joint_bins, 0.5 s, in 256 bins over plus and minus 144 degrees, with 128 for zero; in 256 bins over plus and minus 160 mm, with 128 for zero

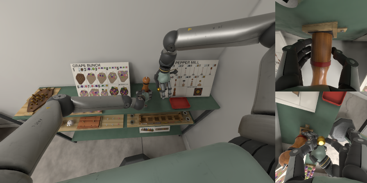R joints 124 40 -126 108 -70 20 -39, 513 -243 180, -1 0 -100, -97 -23 1, 20, tips 0 -20 145, 23 78 145, 0 18 146, -23 78 145. L joints 70 9 -105 94 -10 -58 11, 596 -172 59, 75 -40 -52, 47 88 0, 51, tips 0 35 145, 23 -32 146, 0 -34 145, -23 -31 146. Torso joints 762. Base. Camera 130 -16 636, 64 -13 -76, -19 -98 0

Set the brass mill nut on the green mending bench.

115 132 128 126 133 116 130 10 128 128 128 128 128 128 128 128 128 128 128 128 128 128 128 128 128 128 128 74 128 128 128 128 128 128 128 128 128 128 128 128 128 128 128 128
